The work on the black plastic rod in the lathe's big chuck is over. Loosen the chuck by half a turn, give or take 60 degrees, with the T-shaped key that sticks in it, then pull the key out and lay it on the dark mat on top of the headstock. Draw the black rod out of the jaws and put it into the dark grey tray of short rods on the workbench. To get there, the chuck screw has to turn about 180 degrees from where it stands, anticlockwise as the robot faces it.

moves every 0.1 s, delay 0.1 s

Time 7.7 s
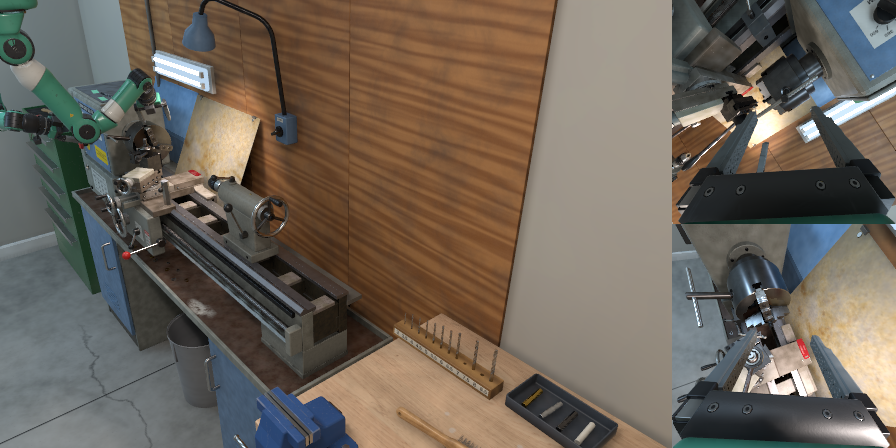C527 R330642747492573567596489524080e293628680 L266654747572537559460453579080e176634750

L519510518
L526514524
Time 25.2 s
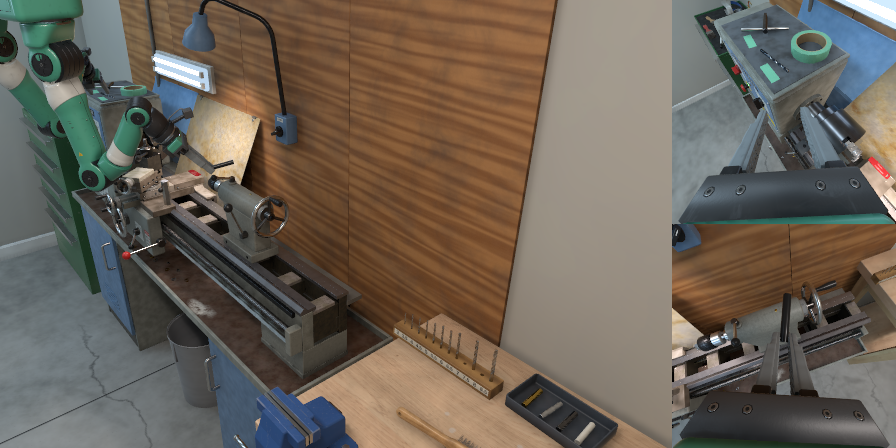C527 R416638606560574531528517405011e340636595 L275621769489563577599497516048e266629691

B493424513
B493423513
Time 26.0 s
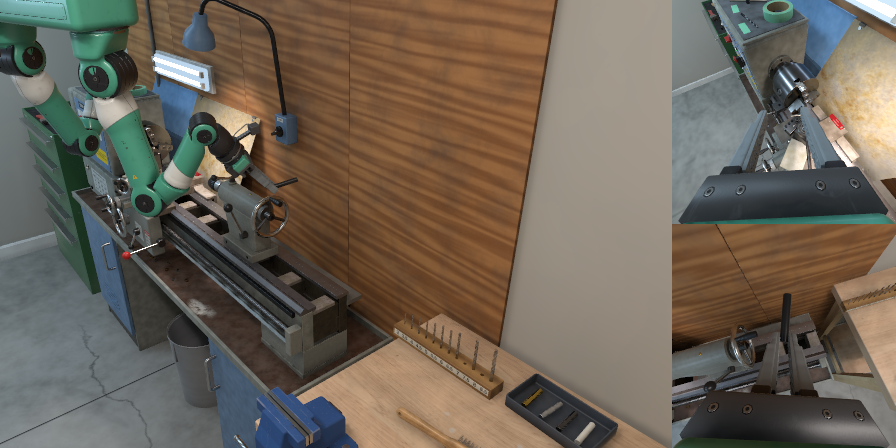C527 R464638571557574535535517408011e390636554 L311621723483563575597497524048e308629644

B492420513
B492421514
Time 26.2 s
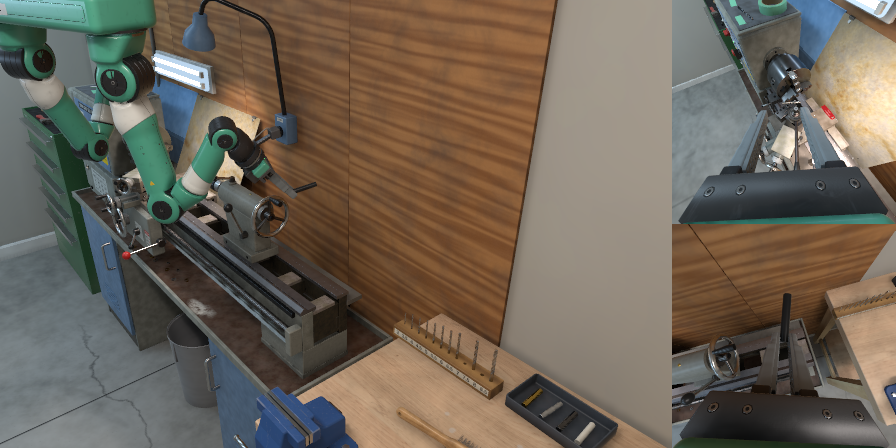C527 R477638562556574536537517408011e403636544 L321621711482563575597497525048e319629633

B493422514
B493424513
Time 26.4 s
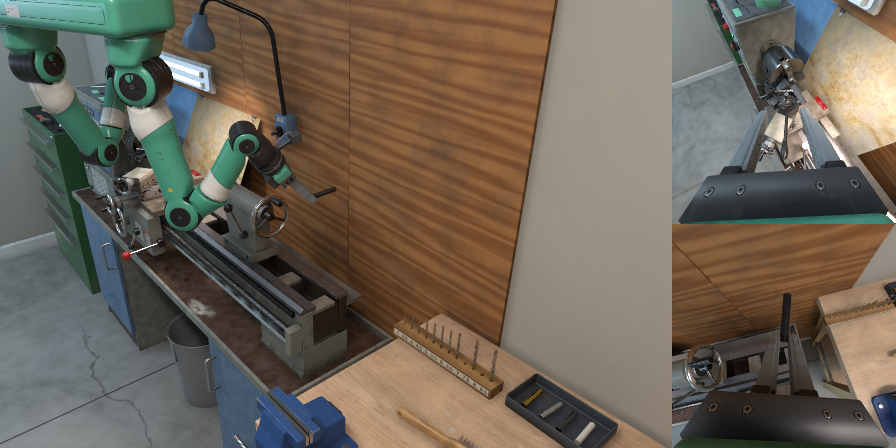C527 R487638556556574537538517409011e409636540 L328621703481564575596497527048e325629627

B493425512
B493427512
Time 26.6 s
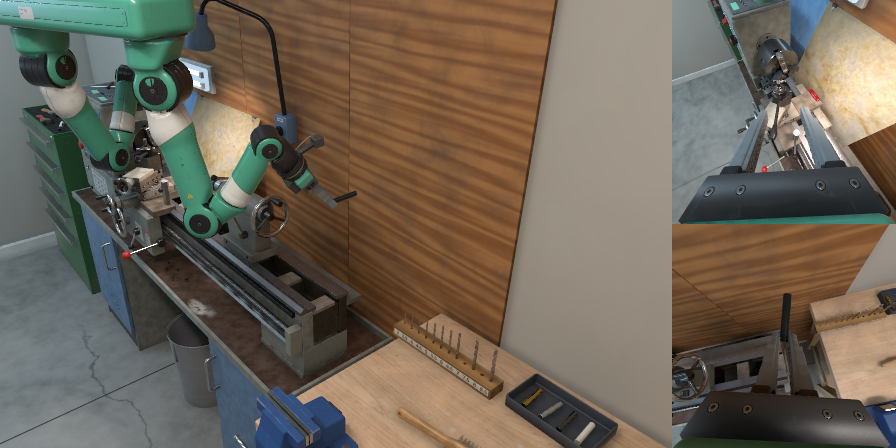C527 R502638547555574538540517410011e429636526 L340621690479563574596497529048e342629612

B493429513
B493431512
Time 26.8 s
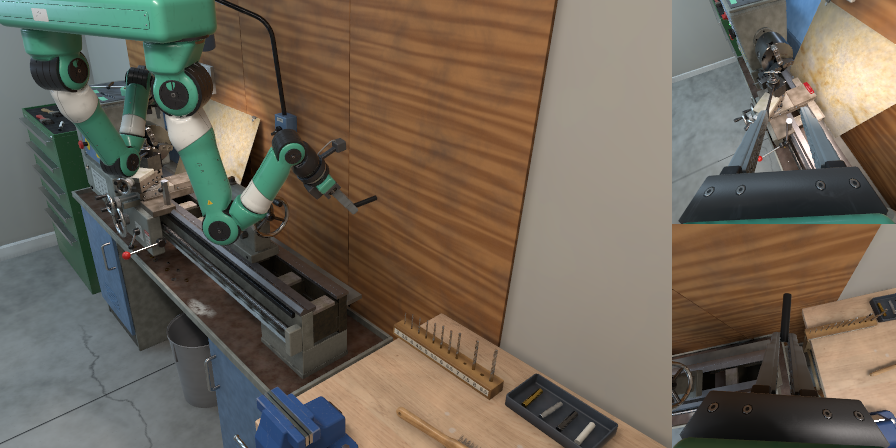C527 R514638540554574539542517411011e441636518 L350621681478563574595497531048e353629602

B493433512
B494435511
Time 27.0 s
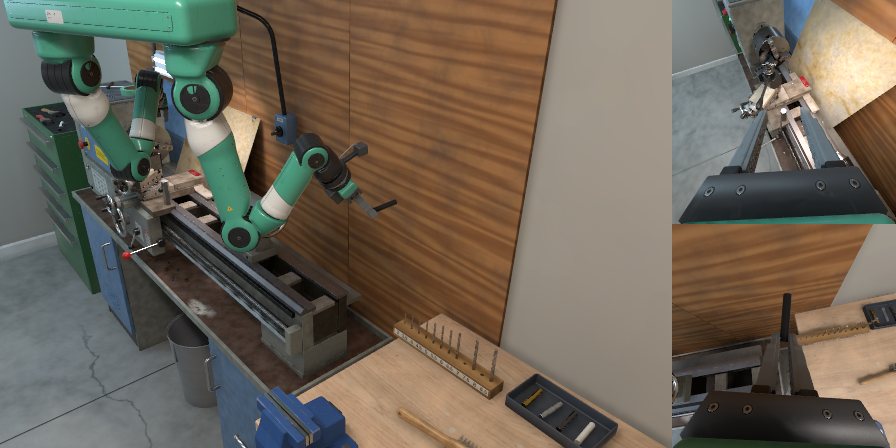C527 R525638534554574540543517411011e452636511 L359621672476563574595497532048e363629593

B494438510
B495442510
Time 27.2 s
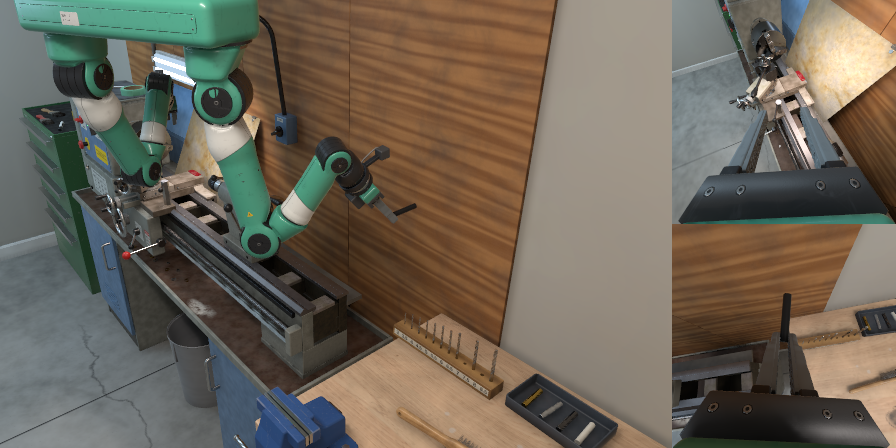C527 R536638529553574541544517412011e463636504 L367621664475563573594497534048e373629585

B495445509
B495448509
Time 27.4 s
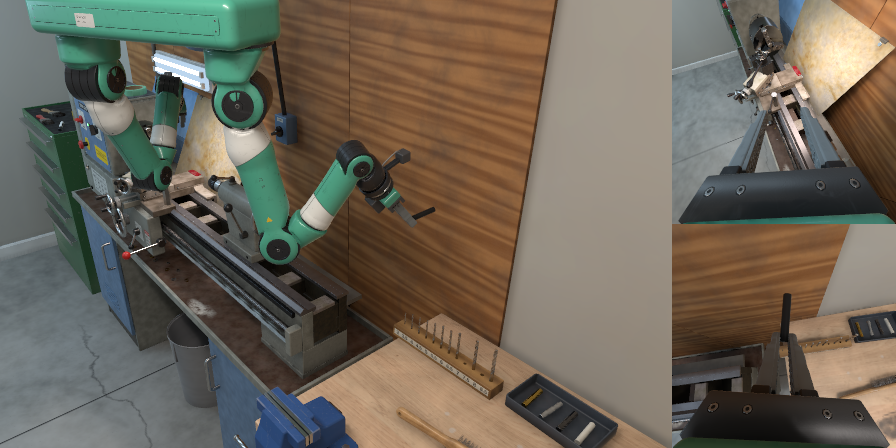C527 R545638524552574542546517413011e473636499 L375621657474563573594497535048e381629578

B495451508
B495455508
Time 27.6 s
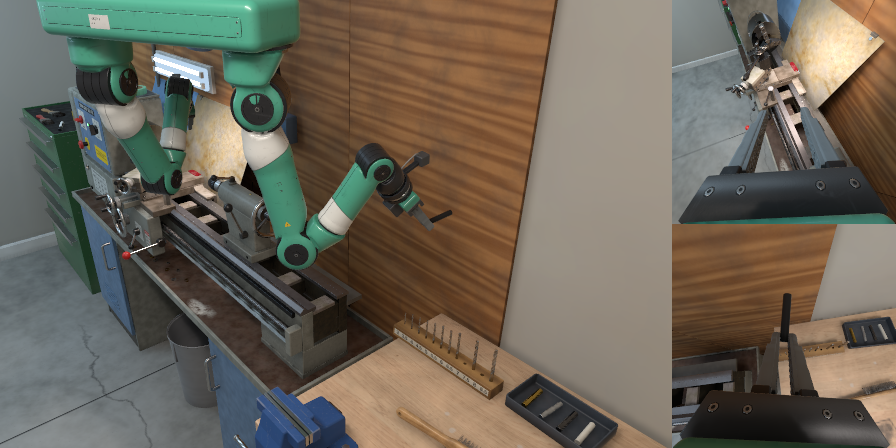C527 R554638520552574542547517413011e482636494 L382621650473563573593497536048e389629572

B496459507
B496463506
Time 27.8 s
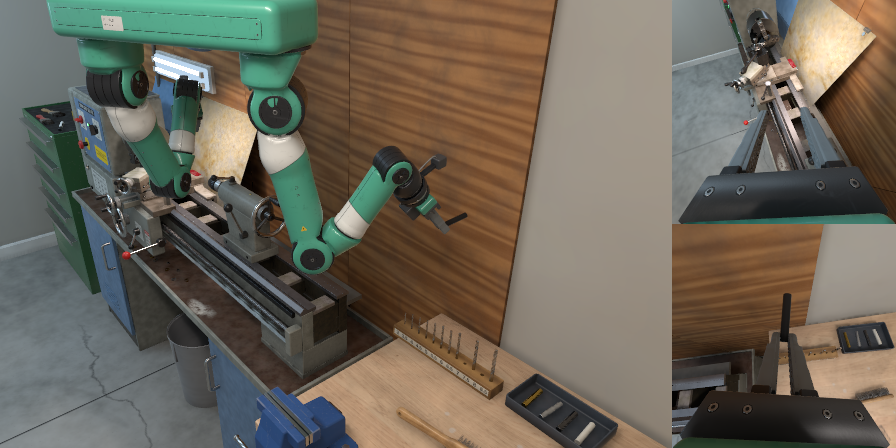C527 R559638517552574543547517414011e486636491 L386621646473563572593497537048e393629569

B497467506
B497472505
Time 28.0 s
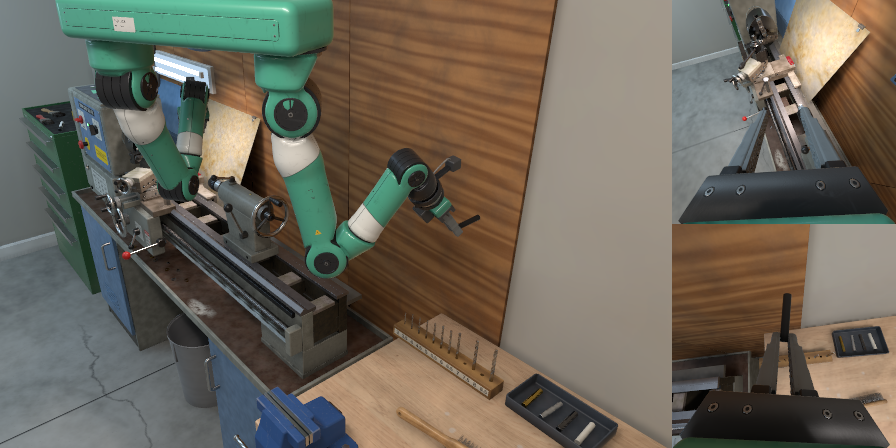C527 R567638513551574543548517414011e496636486 L392621641472563572592497538048e401629563

B498476504
B498480503
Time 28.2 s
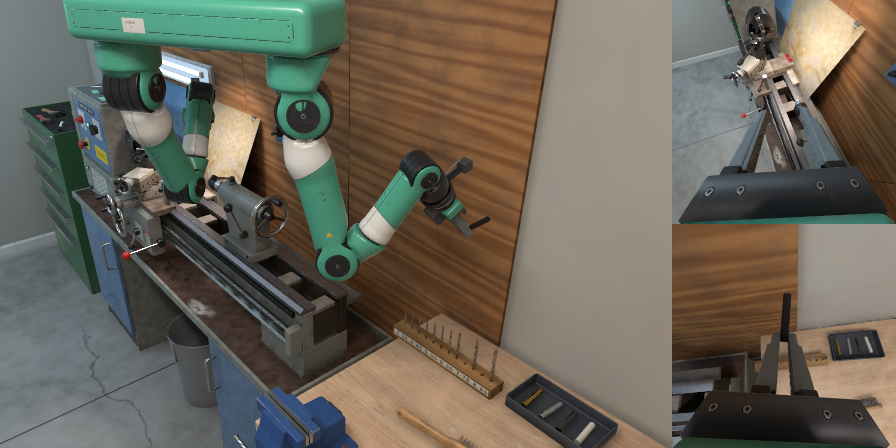C527 R570638512551574544549517414011e498636485 L395621638472563572592497539048e403629561

B498484503
B498488502
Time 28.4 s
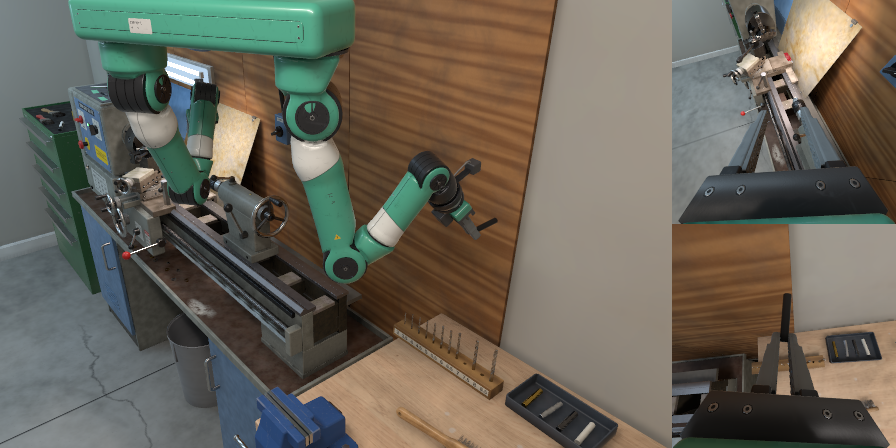C527 R574638510551574544549517415011e503636482 L398621636471563572592497539048e408629558

B499493501
hold
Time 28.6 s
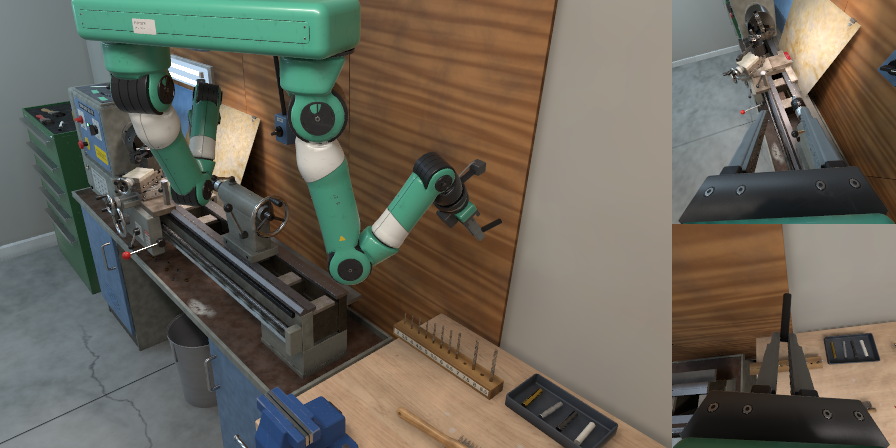C527 R576638509551574544549517415011e505636481 L400621635471563572592497539048e409629557

hold
hold
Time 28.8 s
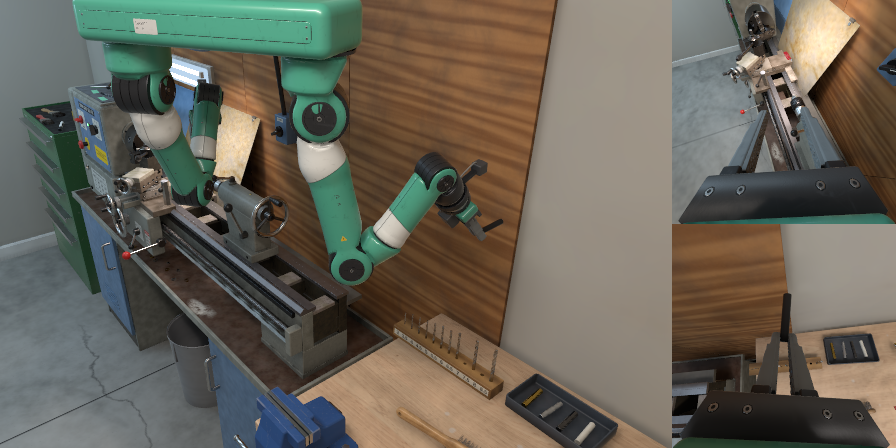C527 R576638510551574544549517415011e505636481 L400621635471563572592498539048e409629557

hold
R505502497499500501500 L498500500500499500500
R510506493498500502500 L495500500
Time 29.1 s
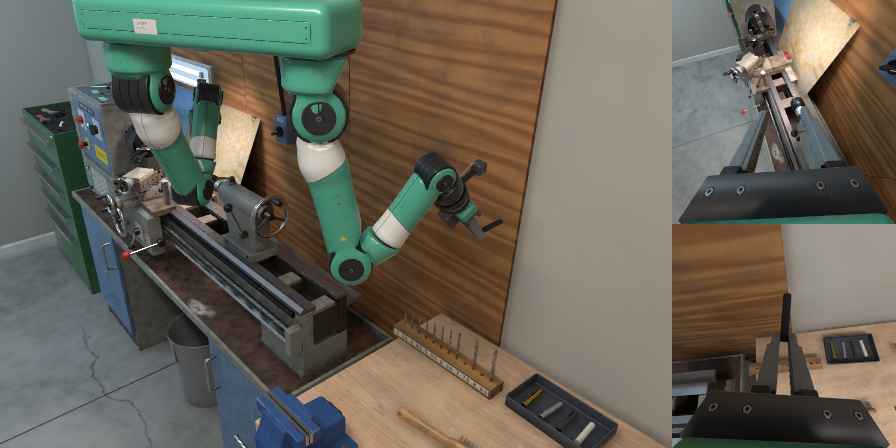C527 R576638509550574544549517415011e505636481 L399621635471563572592498539048e409629557

R520511486497500503500 L490500500500497500500
R528516479495500504500 L485500499500496500500
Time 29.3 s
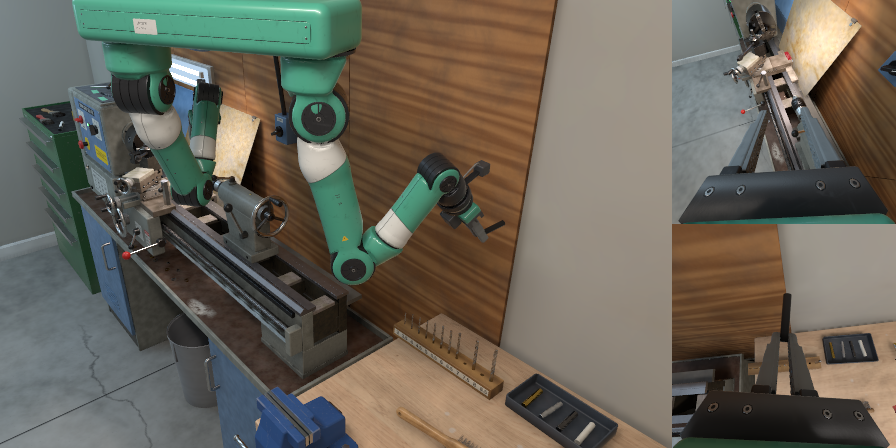C527 R577639508550575543549517415011e506636481 L399621635471563571592497540048e409629557

R538521470493500506500 L479500499500494500500
R545524461491500508500 L474500498500493500500
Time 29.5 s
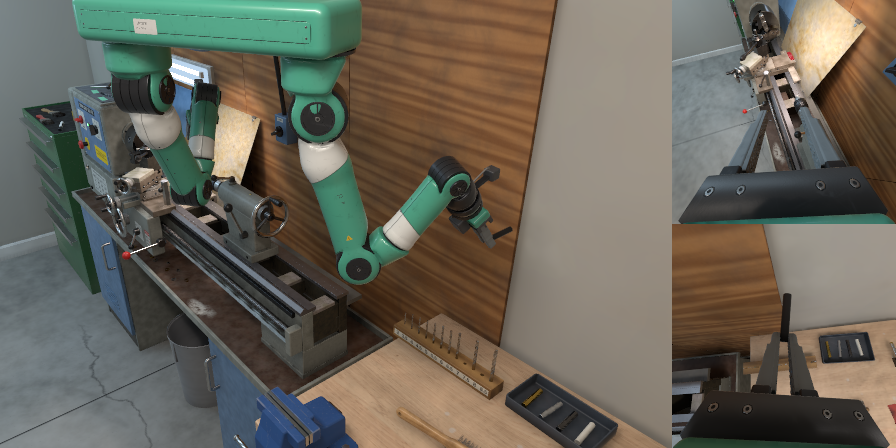C527 R583642504547578541549515414011e511634480 L396621635469563571590497543048e408629557

R548526453491500510500 L468500497500492500500
R547526446491500511500 L464500496500491500500
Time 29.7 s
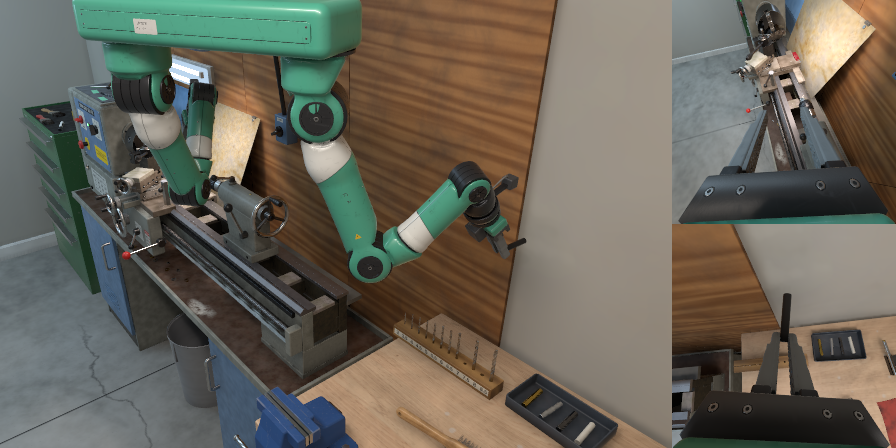C527 R591646498543582537549514414011e518632478 L391621634466564569589497546048e407629557

R543525439491499512500 L461500494500490500500
R538525436491498513500 L460500493500489500500
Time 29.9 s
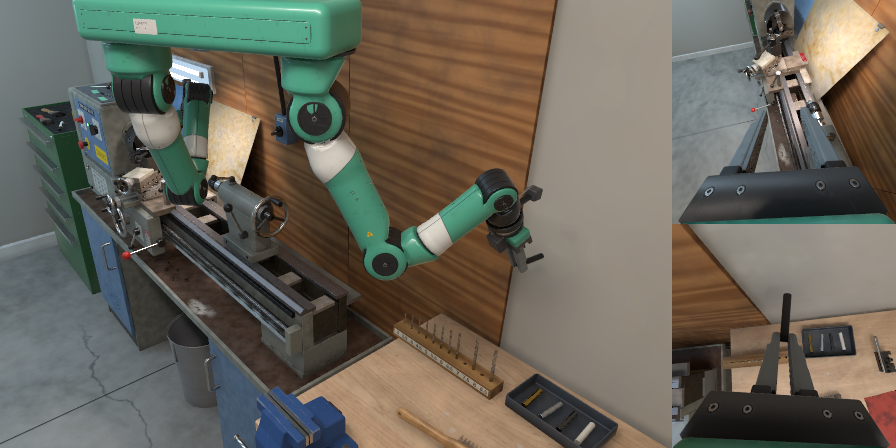C527 R596650491539585535548514413011e522630477 L387621634463564568587497549048e406629557

R530531438493497514500 L463500493500490500500
R521540446495496514500 L467500493500491501500
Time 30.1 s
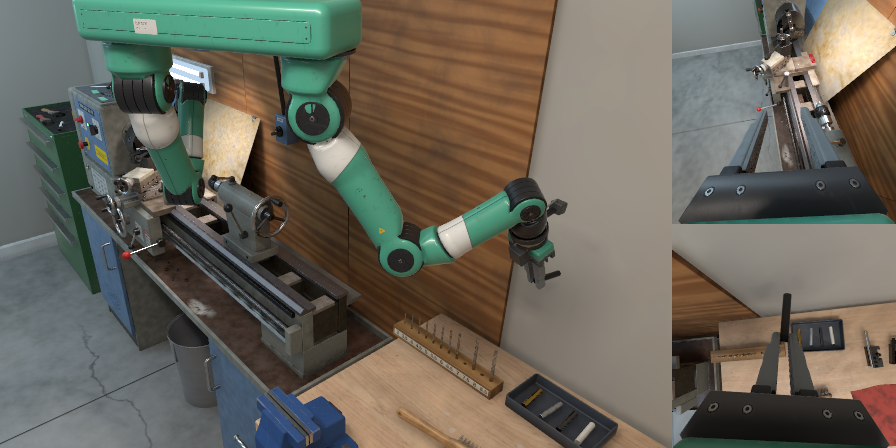C527 R602654481532589531548513413011e529626473 L380621633460564566584497554048e404629558

R511546463497496512500 L472500494500492501500
R504548479498497509500 L477500494500493501500
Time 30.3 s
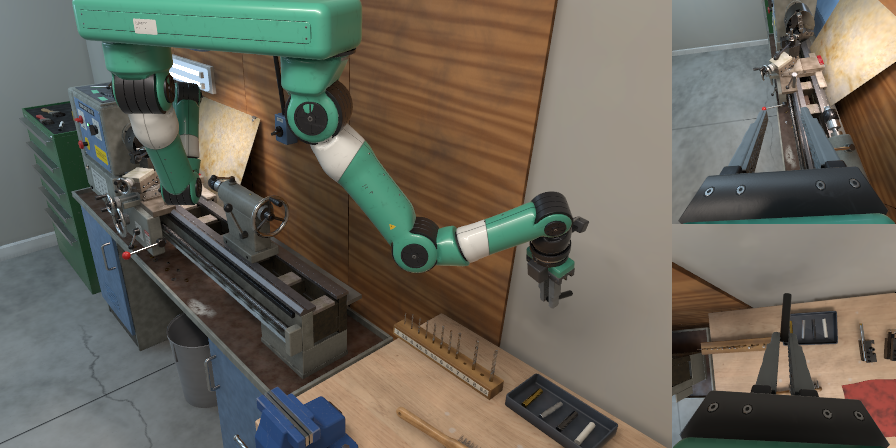C527 R606660473524592530549515414011e535621469 L375621632457564564581497558048e402629558

R499541492499498506500 L482500495500495500500
R498532497499499504500 L487500496
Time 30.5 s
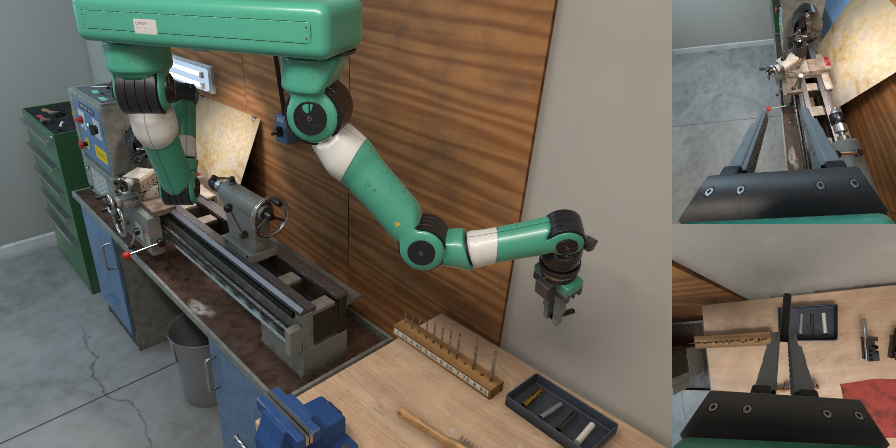C527 R606669470518594530550518415011e539618467 L371621631454564562579498562048e401629558

R499519499 L493500498500498500500
hold
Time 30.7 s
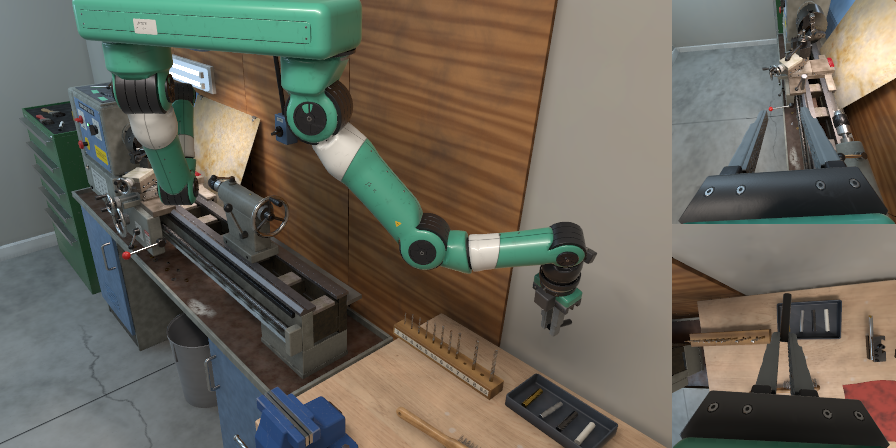C527 R606673469516594530550518415011e539618467 L369621630453564561578497562048e400629558

L499500500
hold
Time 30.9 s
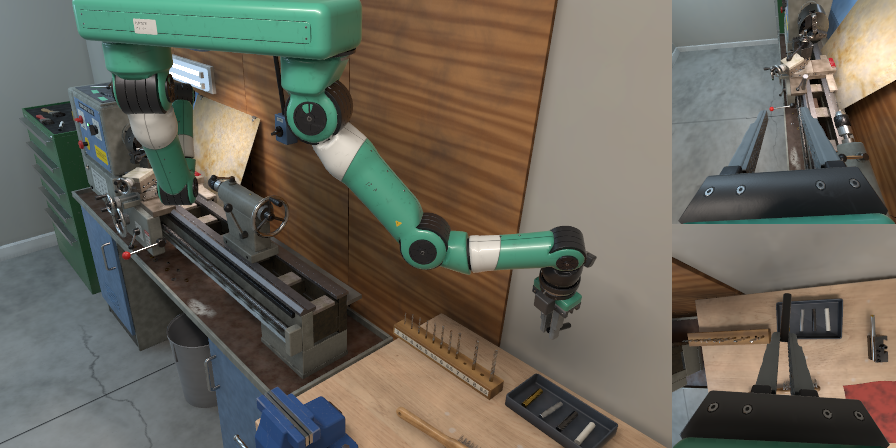C527 R606673469516594529550518415011e539618467 L369621630453564561578498563048e400629558

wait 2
R500504501e500503500 L500503500e500504500
R500510500e500509500 L500509500e500510500
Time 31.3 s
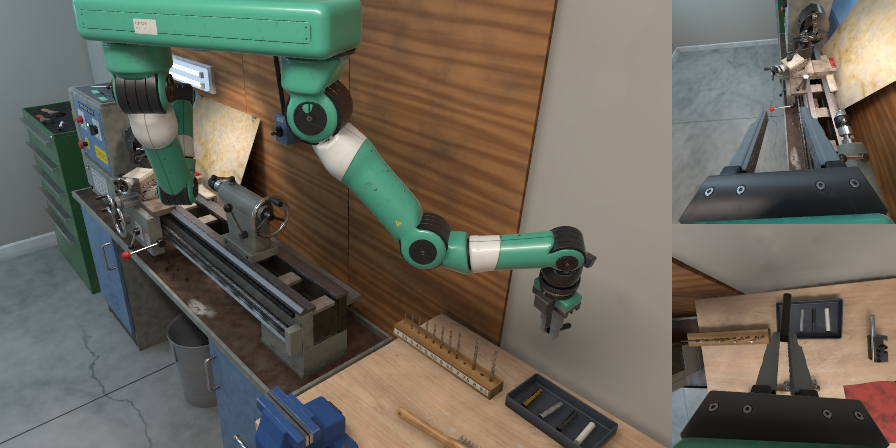C527 R606674469516594529550518415011e539618467 L369621630453564561578498563048e400629558

R499518500e500517500 L500517500e500518500
R499525500e500523500 L500525500e500525498
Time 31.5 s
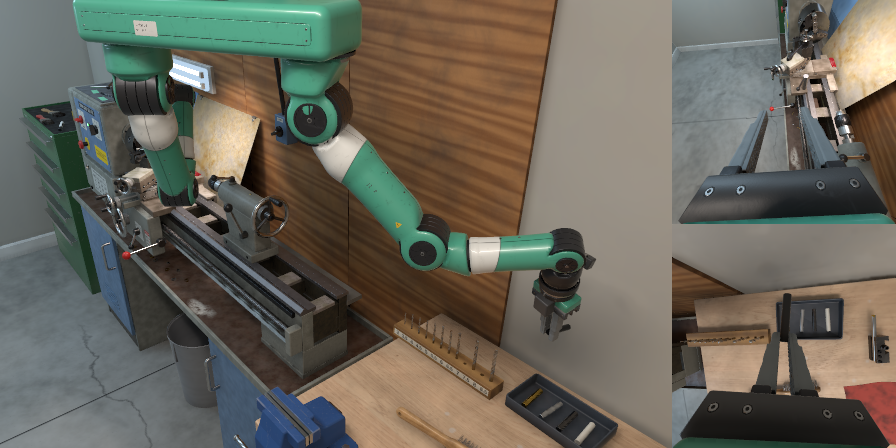C527 R606676470516594529550518415011e539620467 L369623630453564561578498563048e400632558

R500532500e500527500 L500533500e500529494
R500532500e500528500 L500533500e500530495
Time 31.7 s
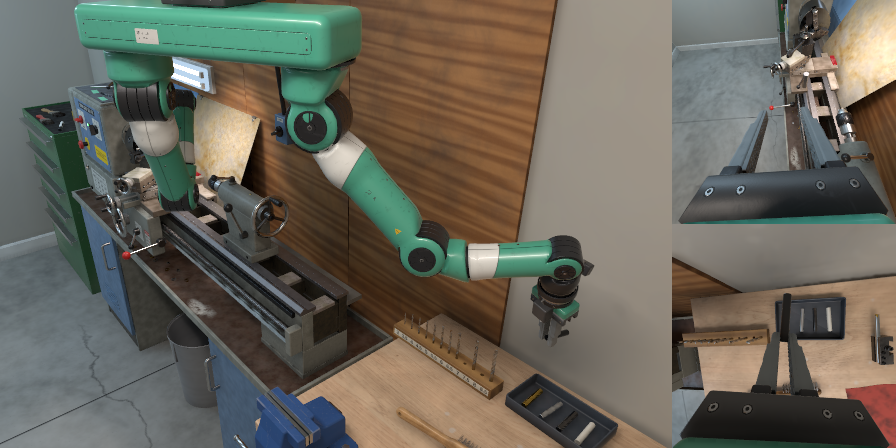C527 R606681470516594529550518415011e539624467 L369628630453564561578498563048e400636557

R500531500e501528500 L500531500e500530497
R500529500e500528500 L500529500e500529499
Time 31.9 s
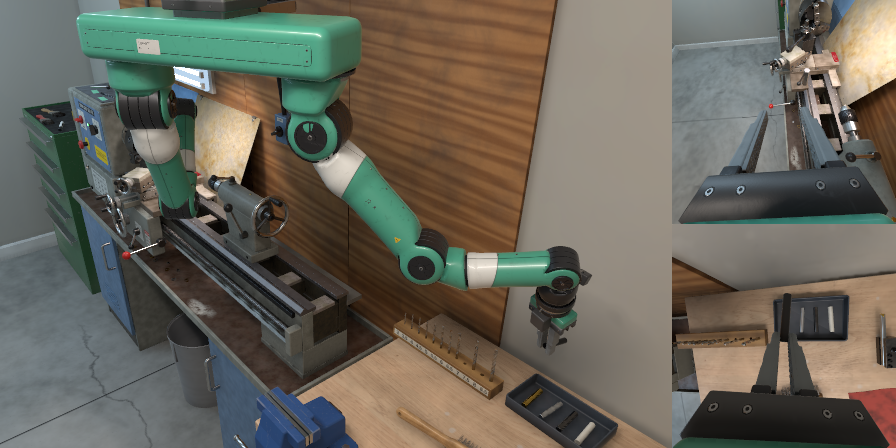C527 R606685470516594529550518415011e539626467 L369632630452564561578498563048e400638556

R500527500e501528500 L500527500e500528501
R500527500e501528500 L500527500e500528501
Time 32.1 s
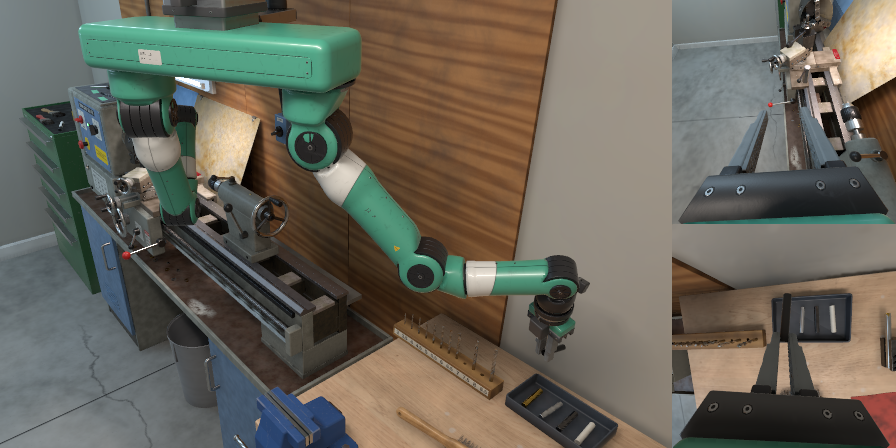C527 R606690470516594529550518415011e539633467 L369637630453564561578498563048e400645556

R500527500e501528500 L500527500e500528501
R500528500e501528500 L500528500e500528500
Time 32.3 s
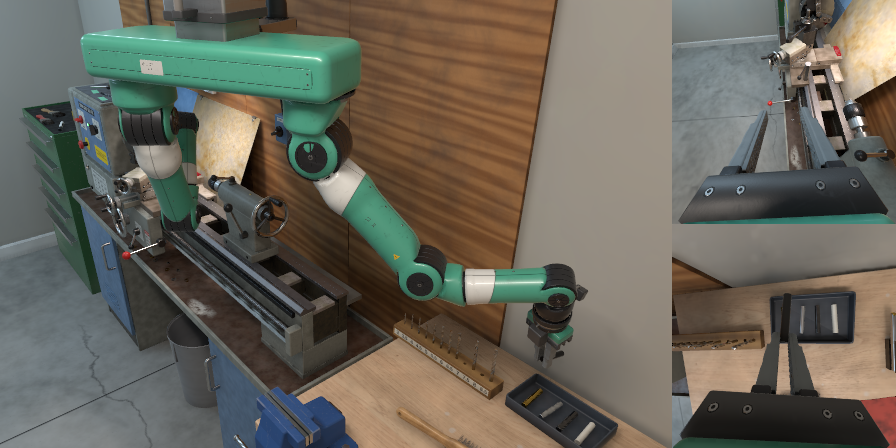C527 R606694470516594529550518415011e539637467 L369642630453564561578498563048e400649556

R500528500e501528500 L500528500e500528500
R500528500e501528500 L500528500e500528500
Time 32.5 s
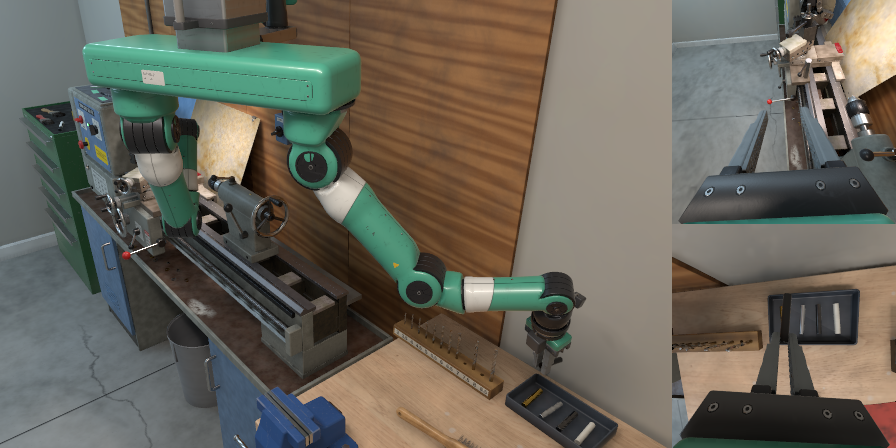C527 R606699470516594529550518415011e539642467 L369646630453564561578498563048e400653556

R500528500e501528500 L500528500e500528500
R500528500e501528500 L500528500e500528500
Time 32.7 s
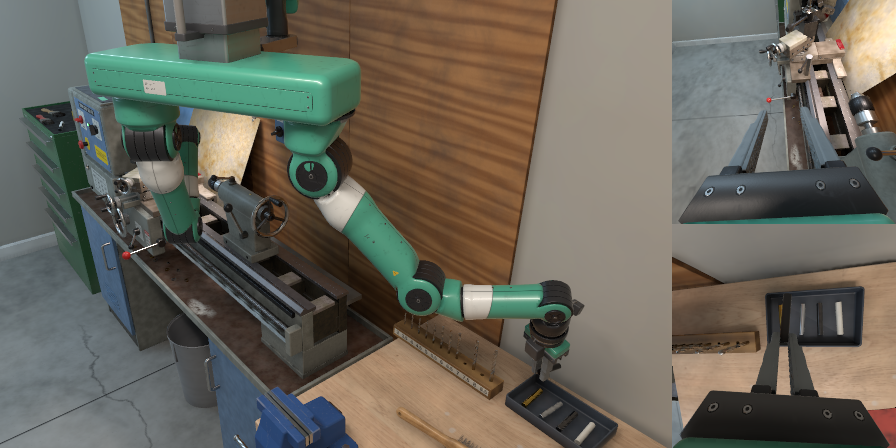C527 R606703470516594529550518415011e539646467 L369650630453564561578498563048e400658556

R500526500e501528500 L500526500e500528501
R500522500e501527500 L500522500e500526505
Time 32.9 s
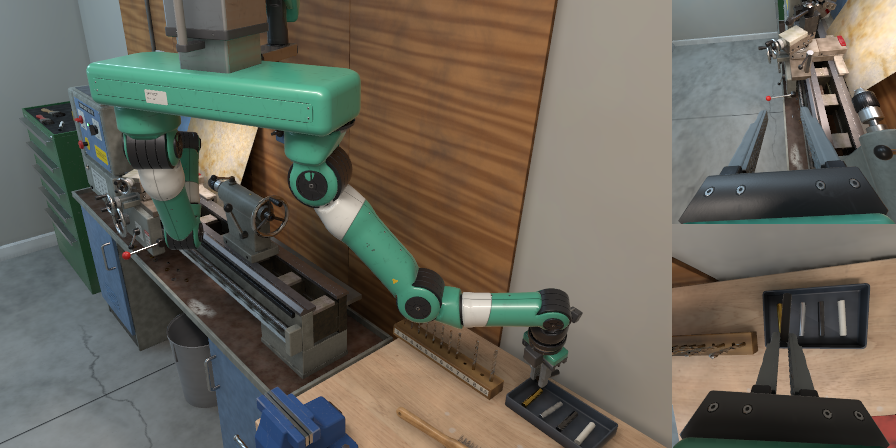C527 R606707470516594529550518415011e539650467 L369655630453564561578498563048e400662556

R500514500e501521500 L500514500e500519506
hold
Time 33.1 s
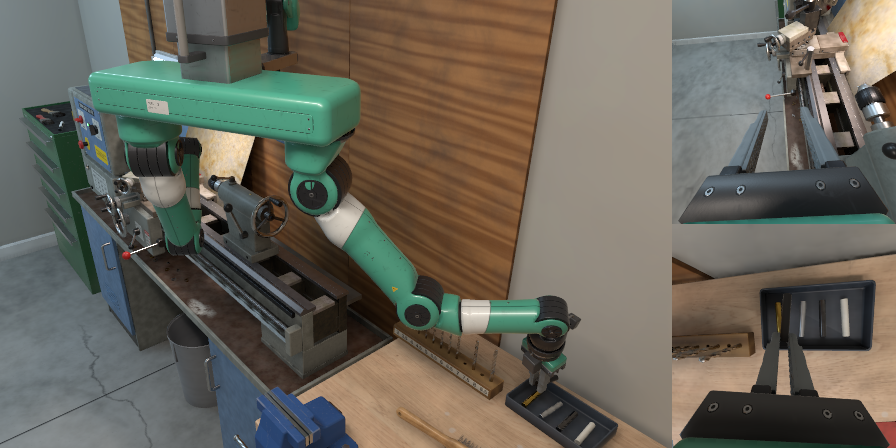C527 R606710470516594529550518415011e539655467 L369658630453564561578498563048e400666557

hold
hold
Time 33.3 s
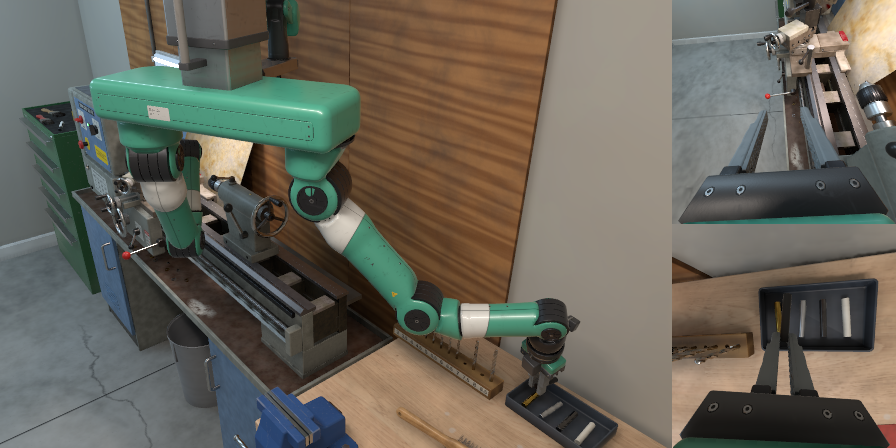C527 R606711470516594529550518415011e539656467 L369658630453563561578498563048e400667558

R500501500
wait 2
R500505500
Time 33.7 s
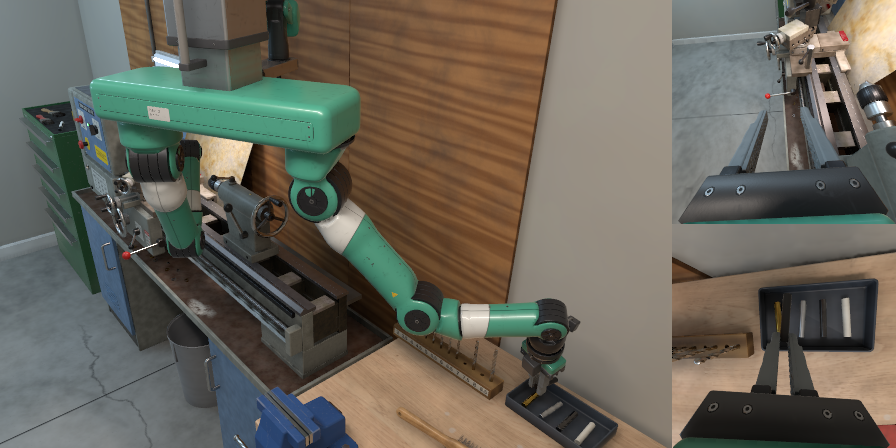C527 R606711470516594529550518415011e539656467 L369658630453564561578498563048e400667558

R499509500
R499516501
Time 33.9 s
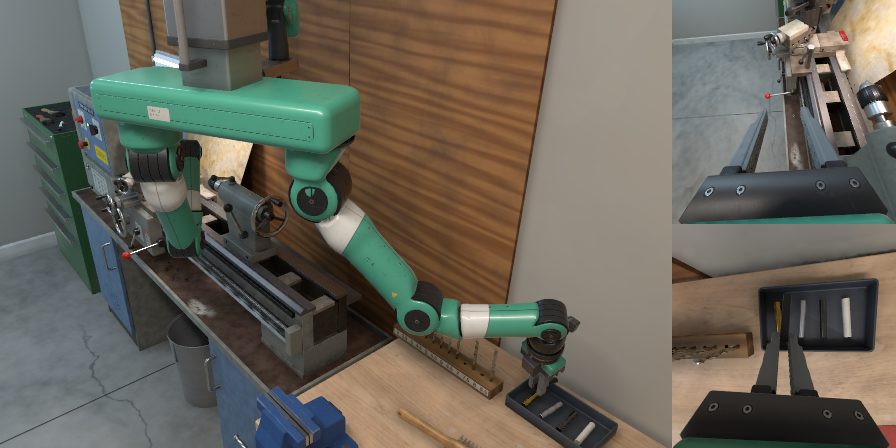C527 R606712470516594529550518415011e539656467 L369658630453564561578498563048e400667558

R499521501
R499524501500500501500
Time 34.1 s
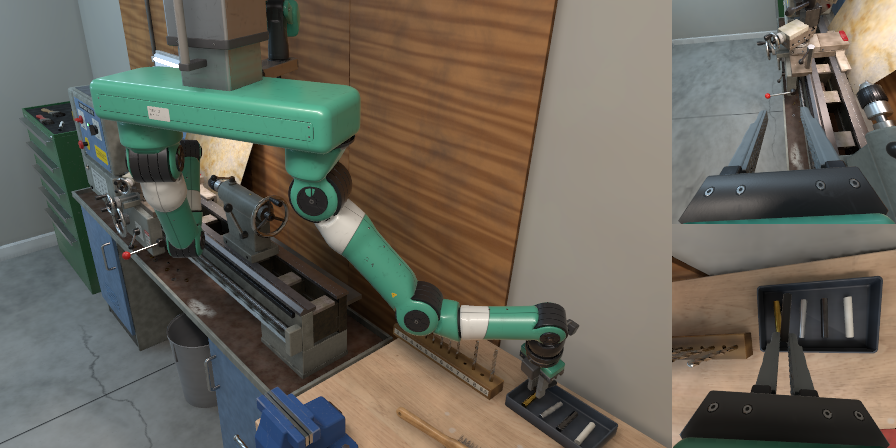C527 R606715470516594530550518415011e539656467 L369658630453564561578498563048e400667558

R498525501
R498522500
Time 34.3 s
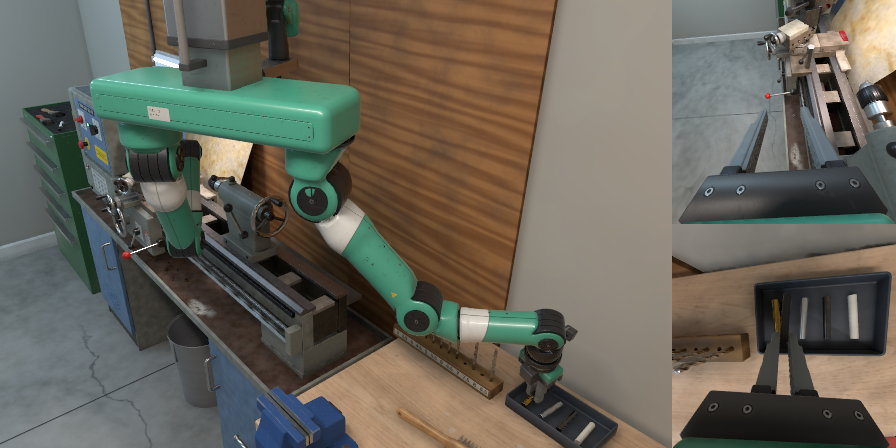C527 R606719470515594530550519415011e539656467 L369658630453564561578498563048e400667558

R499518500
R499512500
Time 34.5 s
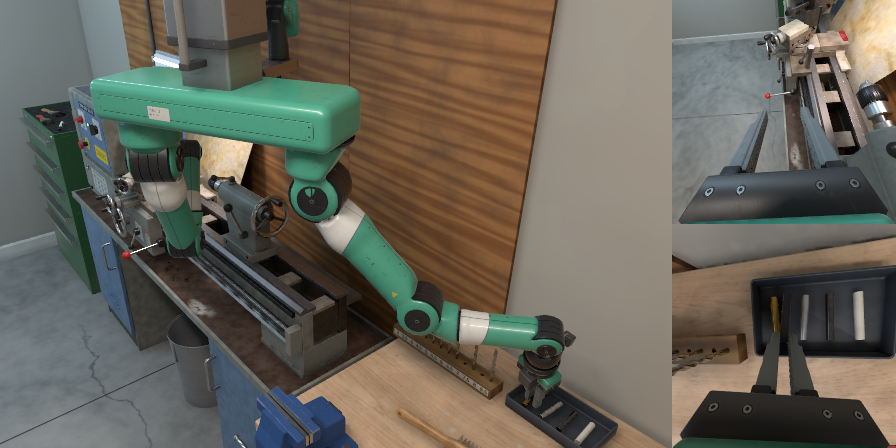C527 R605722470515594530550519415011e539656467 L369658630453564561578498563048e400667558

R500506500
hold
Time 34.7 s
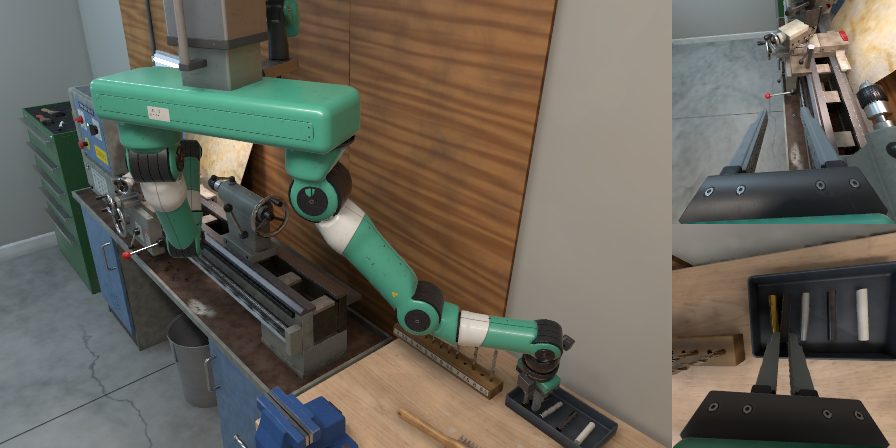C527 R605723470515594530550519415011e539656467 L369658630453564561578498563048e400667558

hold
hold
R500500500500500500510
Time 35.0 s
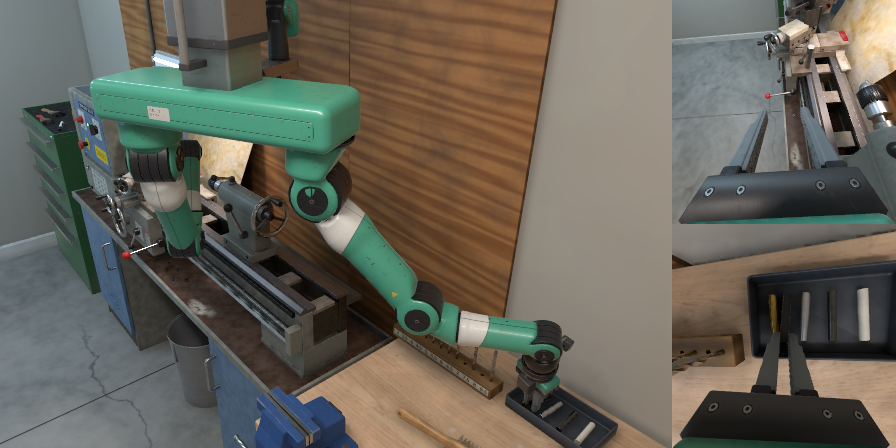C527 R605724470515594529550518415011e539656467 L369658630453564561578498563048e400667558

R500500500500500500506
hold
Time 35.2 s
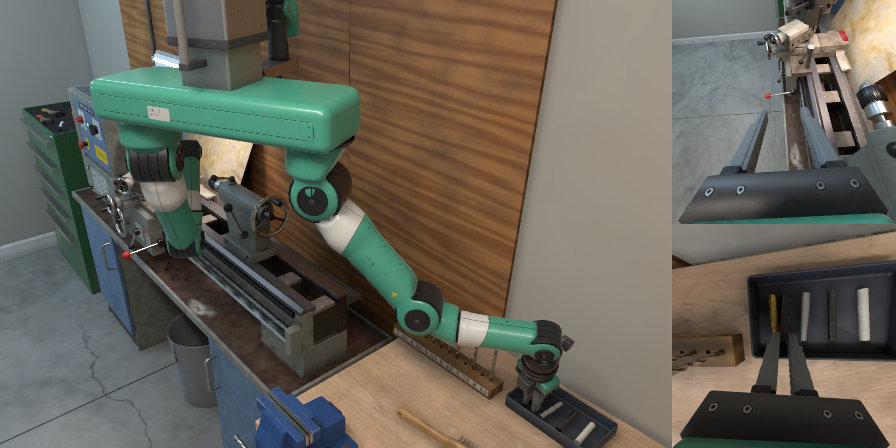C527 R605724470515594529550518415017e539656467 L369658630453564561578498563048e400667558

hold
R500497500
